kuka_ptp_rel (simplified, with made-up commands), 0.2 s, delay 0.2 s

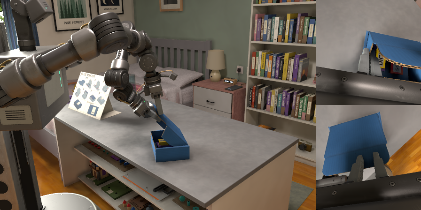R joints 116 3 -111 89 -69 16 -10, 563 -31 820, 18 2 -98, 11 -99 0, 22. L joints 111 -5 -129 118 -74 -37 42, 556 93 735, 73 8 -68, 10 -99 -1, 1. Torso joints 506. Base. Camera 564 -1148 1209, -1 95 -31, 100 0 -3

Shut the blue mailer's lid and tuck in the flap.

L: PTP_REL {A1 -0.03, A2 -0.19, A3 -0.02, A4 -0.11, A5 -0.14, A6 0.10, A7 -0.02}
L: GRIP(22.4)
